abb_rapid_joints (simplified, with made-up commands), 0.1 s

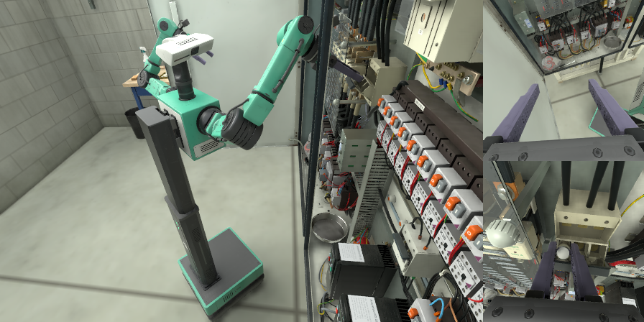R joints 42 117 2 92 -95 85 33, 384 -501 662, 66 -52 -54, -64 -76 -5, 22. L joints 69 102 -13 109 -40 93 -25, 281 216 634, 49 -58 -65, -82 -56 -12, 80. Torso joints 874. Camera -304 -905 924, 43 68 -59, 80 -59 -10
T_ROB_R: MoveAbsJ [42.3,116.7,2.4,92.0,-95.1,85.3,32.9], v10, fine, tool0;
T_ROB_R: g_MoveTo 21.6;
T_ROB_L: MoveAbsJ [68.9,101.9,-12.7,108.8,-39.6,92.6,-24.8], v10, fine, tool0;
T_ROB_L: g_MoveTo 80.0;
Set_torso [873.6];

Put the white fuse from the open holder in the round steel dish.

T_ROB_R: MoveAbsJ [42.0,118.5,4.5,91.9,-93.1,87.1,32.9], v100, fine, tool0;
T_ROB_R: g_MoveTo 17.4;
T_ROB_L: MoveAbsJ [69.6,101.9,-13.3,108.8,-39.5,92.8,-24.8], v30, fine, tool0;
